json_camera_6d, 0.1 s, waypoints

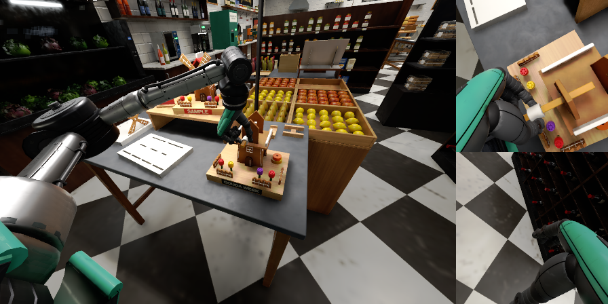R 539 161 -8, 7 78 62, 89 -33 31, 96, tips 15 -12 123, 21 106 124, 4 106 125, -13 107 122, -28 104 102. L 53 -38 474, 58 63 51, 77 -22 -60, 8, tips 15 -31 124, 15 -62 125, 7 -45 62, -10 -43 56, -22 -42 51. Base. Head 25 30. Camera 452, -7 -78 -62
{"right": {"position": [0.539, 0.161, -0.008], "rotation": [-0.451, -0.529, 0.719, 0.889, -0.333, 0.313], "gripper": 0.096, "thumb": [0.015, -0.012, 0.123], "index": [0.021, 0.106, 0.124], "middle": [0.004, 0.106, 0.125], "ring": [-0.013, 0.107, 0.122], "little": [-0.028, 0.104, 0.102]}, "left": {"position": [0.053, -0.038, 0.474], "rotation": [0.266, -0.744, 0.613, 0.767, -0.221, -0.602], "gripper": 0.008, "thumb": [0.015, -0.031, 0.124], "index": [0.015, -0.062, 0.125], "middle": [0.007, -0.045, 0.062], "ring": [-0.010, -0.043, 0.056], "little": [-0.022, -0.042, 0.051]}, "base": [0.000, 0.000, 0.000], "head": [0.435, 0.517]}

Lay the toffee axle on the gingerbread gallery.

{"right": {"position": [0.539, 0.162, -0.009], "rotation": [-0.451, -0.526, 0.721, 0.889, -0.333, 0.314], "gripper": 0.096, "thumb": [0.015, -0.012, 0.123], "index": [0.021, 0.106, 0.124], "middle": [0.004, 0.106, 0.125], "ring": [-0.013, 0.107, 0.122], "little": [-0.028, 0.104, 0.102]}, "left": {"position": [0.057, -0.044, 0.482], "rotation": [0.275, -0.743, 0.611, 0.769, -0.211, -0.604], "gripper": 0.000, "thumb": [0.015, -0.045, 0.120], "index": [0.017, -0.048, 0.120], "middle": [0.007, -0.044, 0.063], "ring": [-0.011, -0.043, 0.055], "little": [-0.021, -0.041, 0.051]}, "base": [0.000, 0.001, 0.000], "head": [0.431, 0.517]}
